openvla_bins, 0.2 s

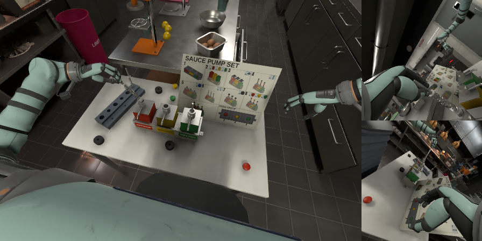R 396 -23 503, 0 53 85, -88 -40 26, 44, tips 12 11 105, 18 67 106, 3 67 106. L -236 -148 549, 62 26 74, -73 52 44, 0, tips 13 -35 104, 21 -48 106, 6 -45 105. Base. Head 14 57. Camera 703, 0 -53 -85

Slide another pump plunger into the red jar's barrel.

128 128 128 128 128 128 140 128 128 128 128 128 128 128 128 128 136 126 128 125 117 135 0 128 128 128 128 128 128 128 128 128 128 128 128 128 128
